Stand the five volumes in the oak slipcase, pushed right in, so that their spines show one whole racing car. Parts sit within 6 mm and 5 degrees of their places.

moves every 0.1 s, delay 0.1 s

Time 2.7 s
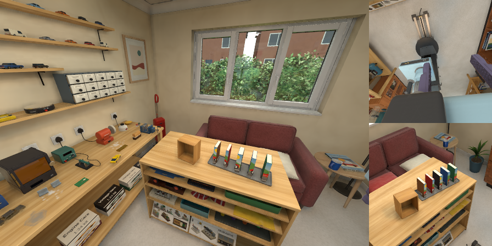C524 R626588310500600499593500463072e567529254

hold
B503500502
B511500507
B521500514
B532500520
B542499526
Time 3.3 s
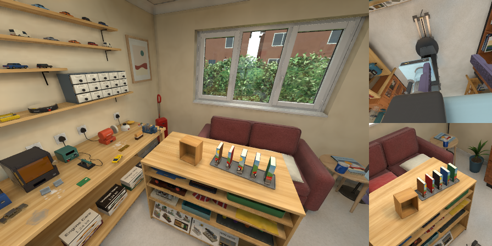C524 R626588310500600499593500463072e567528253

B550497531
B556496536
B561495539
B564493541
B563491540
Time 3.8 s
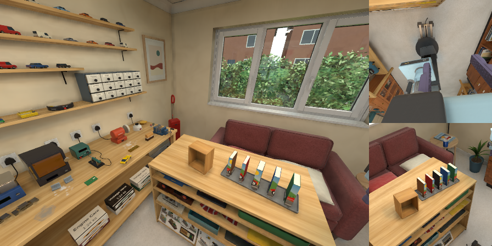C524 R626588310500600499593500463072e566528251

B563488540
B560487539
B556487536
B549486532
B540487527
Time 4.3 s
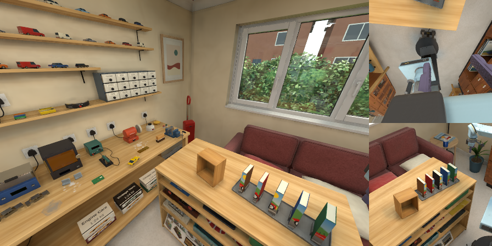C524 R626588310500600499593500463072e566528251

B532490522
B522492516
B512495509
hold
hold
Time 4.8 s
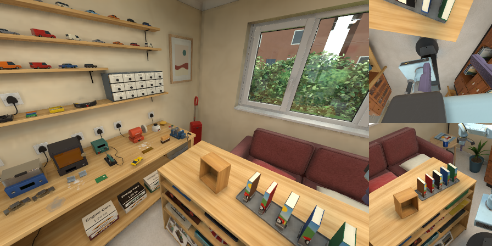C524 R626588310500600499593500463072e567529254

hold
hold
hold
R500510504504503498500
R500522509508506497494
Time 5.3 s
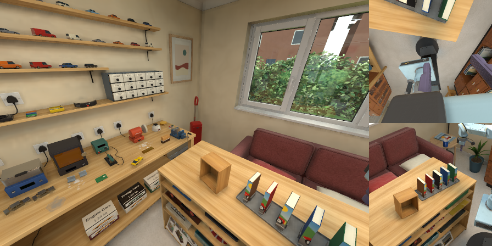C524 R626588310501600500593500462072e567529254

R499531513511508495500
R500537516513510493491
R500540517514511492500
R500539516514511492496
R500540516514511491500
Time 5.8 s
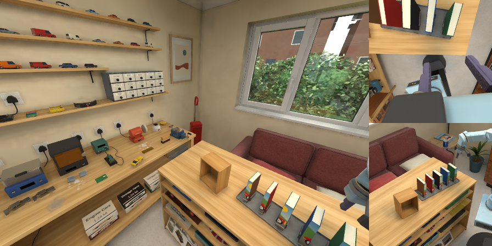C524 R626607318514597521585500447061e566528253

R500540516513511491497
R500541517512511491500
R500542516509512492500
R499543516505512495500
R499541515502510498500
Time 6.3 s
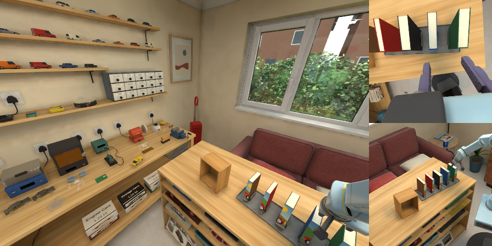C524 R626630327534588535572500430056e568530262

R499534511501508499500
R499523507500506499500
R499512504500504500500
hold
hold
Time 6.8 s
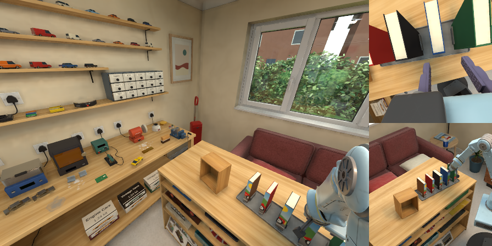C524 R626643331539587531563500422056e568536279

hold
hold
hold
hold
R506510507
R512520513500500499496
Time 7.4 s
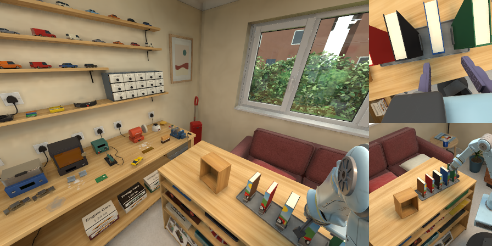C524 R626643332539587532563500422056e568536279

R515528513
R513529509500500500494
R512526506
R509521505500500500494
R506513501
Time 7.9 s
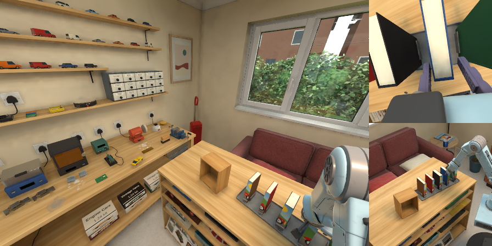C524 R633658337539587531563500422048e577545291

R505508498
hold
R501501500
hold
R501500499500500500460
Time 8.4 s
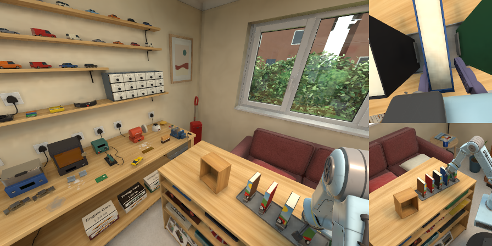C524 R635661337539587531563500422044e581548294

R500500500500500500460
R500499500500500500460
hold
hold
hold
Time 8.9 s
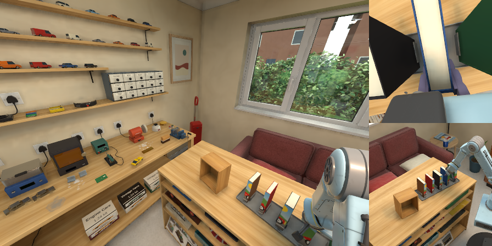C524 R635661337539587531563500422028e581547294

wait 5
R499499499
hold
hold
hold
R499487499
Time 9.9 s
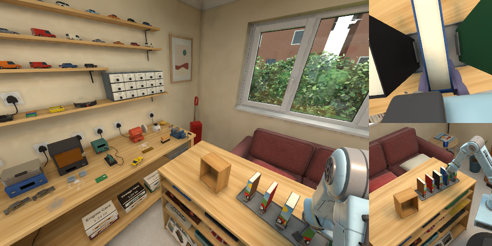C524 R634661337539587531563500422027e581547293

R495475497
R487472492500501499500
R478476488500502499500
R469485486500502500500
R463493484500503500500
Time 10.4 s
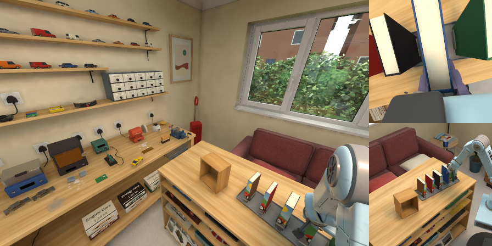C524 R629650333540587530562499421027e572540286

R462498486500503500500
R462499490500503500500
R464499493
R463500499500501499500
R462500504501502499500
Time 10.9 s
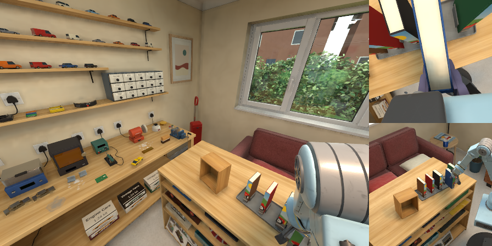C524 R609649327540587528558499418027e552537283

R461499508
R458499513
R456499519500500500500
R455499525
R457499528
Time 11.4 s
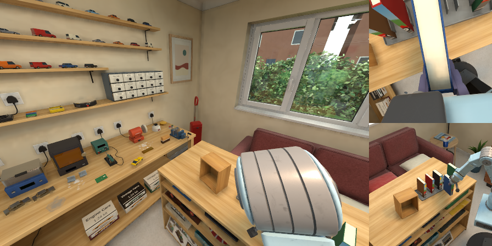C524 R586648333541587528556500417027e529540283

R458499530
R458500532500499500500
R460500532
R460499532501499500500
R459499532
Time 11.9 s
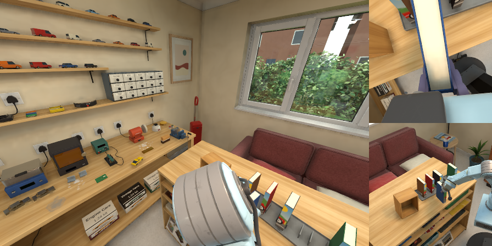C524 R563648350541587527556499417027e507550285

R459499531
R460500531500498500500
R460499532
R459499532
R458500531501499499500
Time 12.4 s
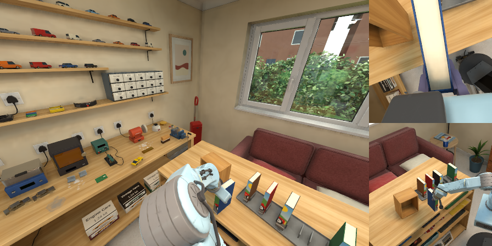C524 R541648367540587528558500418027e494561287

R459499532
R461499531
R465500528500499500500
R468499525
R475499520
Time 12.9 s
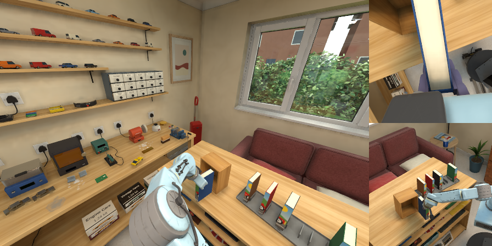C524 R519648384541587529558500419027e486575294

R483499514
R491499507
hold
hold
hold
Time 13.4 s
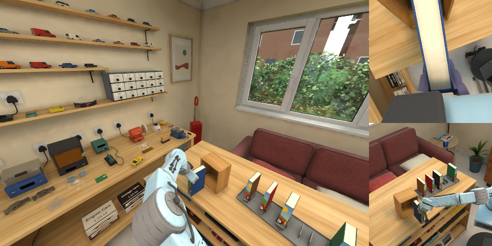C524 R511648391541587529559500419027e485581297

R500499500
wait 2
R497504508
R493509516
R492512522500501499500
R491511523
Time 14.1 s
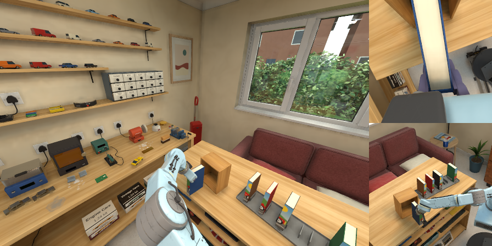C524 R509651396541587529558500419027e486584300

R491512523500501500500
R491512521500501500500
R493510517500501500500
R496507514
R505503513
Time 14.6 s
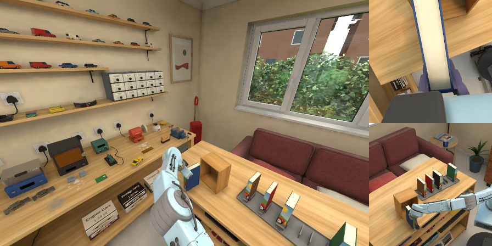C524 R505657407541587528556499417027e490597312

R514500513
R517499512
R516499511
R513499509
R511499507
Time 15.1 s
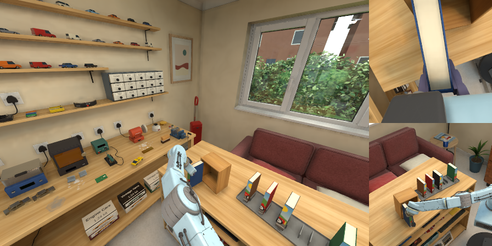C524 R512658414541587528556500417027e496601318

R512499508
R515499511
R517499513
R516500513
R515500512
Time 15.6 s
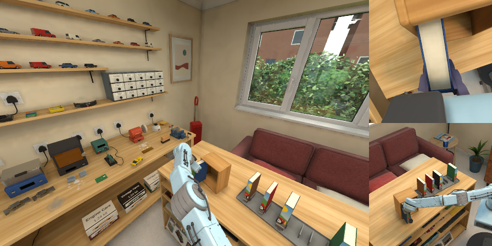C524 R519658419541587528556500417027e503604323

R514500511
R513499510
R511500508
R506500505
hold
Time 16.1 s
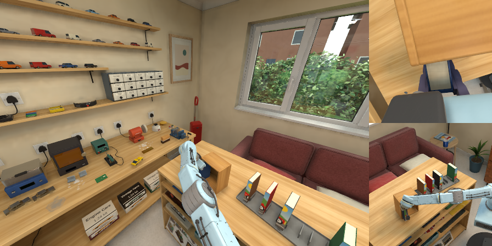C524 R526659425541587528556499417027e511608329

hold
R500501500500500500514
R500501500500500500513
hold
R500500500
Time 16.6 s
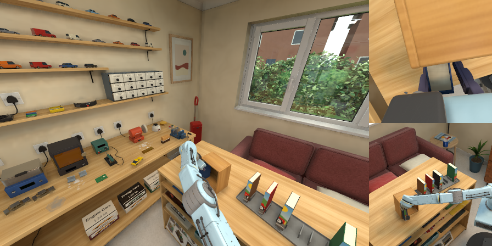C524 R527659425542587528556499417041e512609329

R499498500
R494489498
R488479495
R487470493
R492467492
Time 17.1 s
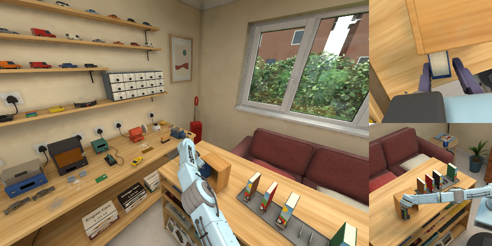C524 R523652424541587528556500417041e511607328

R509465490500499500500
R525465488500498500505e493463484
R533476483
R535489479
R536497474500499500500
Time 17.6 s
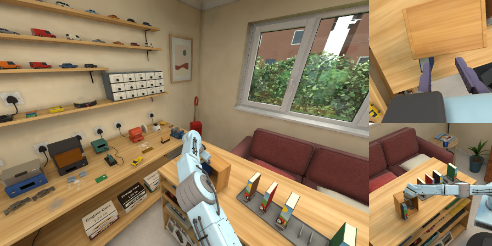C524 R533637416541587529558500419046e508590321

R539500470
R543501467
R543501467500499500500
R543501468500499500505
R545502468
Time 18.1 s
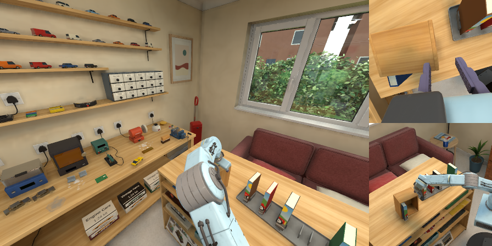C524 R555637399540587530560500420046e509571310

R544503468500500499503
R543505468500499499500
R543507468
R545508468500499500500
R542507469
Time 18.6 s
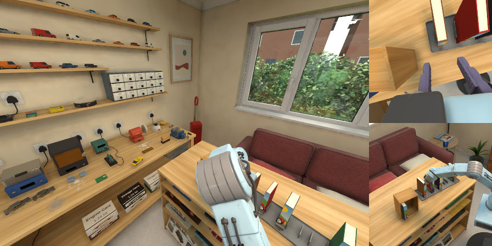C524 R579640381540586531561500421049e520558304

R539506471
R531505477500500500504
R525504482
R516503488
R506502495500500500497
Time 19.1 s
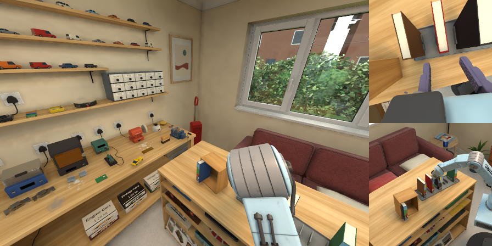C524 R597643368539586532562500422053e535550301

R501500499
hold
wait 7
R501501500
hold
R500500500
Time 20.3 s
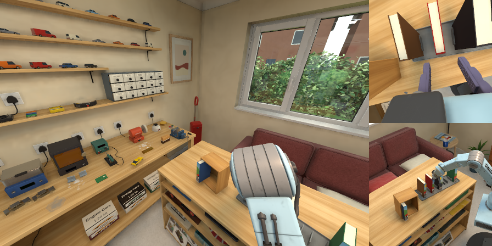C524 R598643367539586532562500422050e536549300

hold
R501501500
R507509503499499500500
R514520507498499500496
R517527509
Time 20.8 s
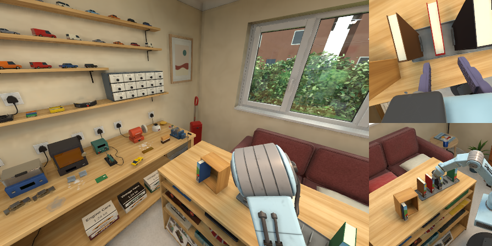C524 R599645368539587531563500422050e538550302

R515531508500500500494
R512526506
R509521505500500500495
R507515501
R505509499
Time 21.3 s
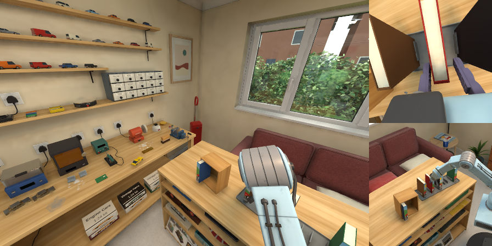C524 R606659372539587531563499422038e546558312

R503503498
R501501499
hold
R500500500500500500462
hold
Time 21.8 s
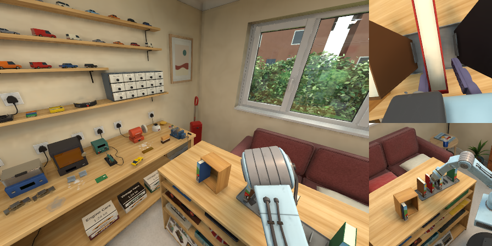C524 R608661371539587531563499422039e548559313

hold
hold
hold
hold
hold
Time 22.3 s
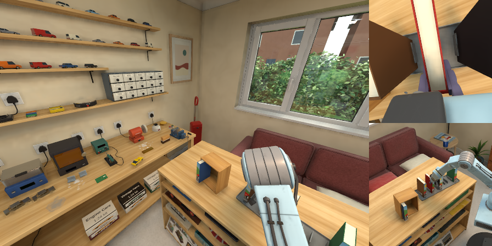C524 R608661371539587531563499422022e548559313

hold
R498488499
R495476497
R488471493
R479474491500502500500
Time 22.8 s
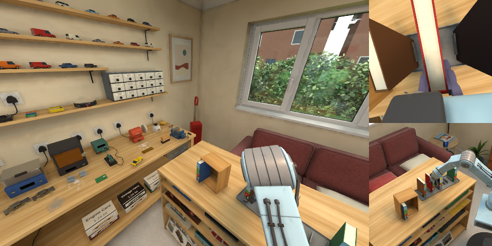C524 R607656371539587530563499422021e547557310

R466483489500503499500
R455492487500503499500e453497484
R450497488501503500500e451501484
R450498491500503500500e452504484
R449499495e454508484
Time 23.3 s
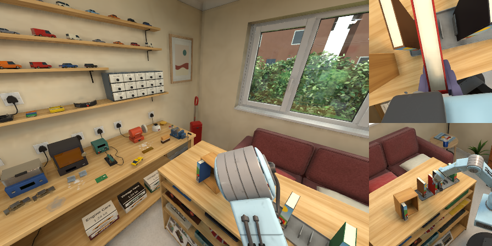C524 R587648365540587529559499419021e526552301

R449500500500501499500
R449499506
R449499512500501500500
R452500516
R451500518
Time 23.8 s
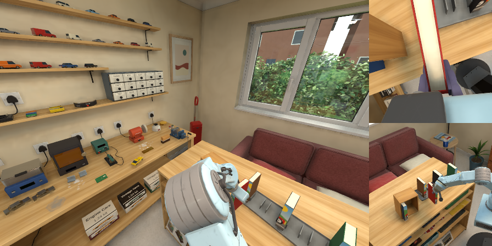C524 R560648366541587527557499418021e503559293

R452500520
R454500521
R454500523
R454499524
R456499526
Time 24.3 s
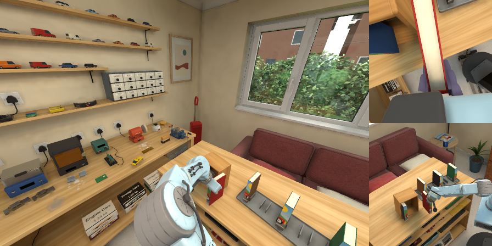C524 R534648377542587527556499417021e489570292

R458500527500499500500
R463500526
R468500524501499500500
R476500519501499500500
R483499514
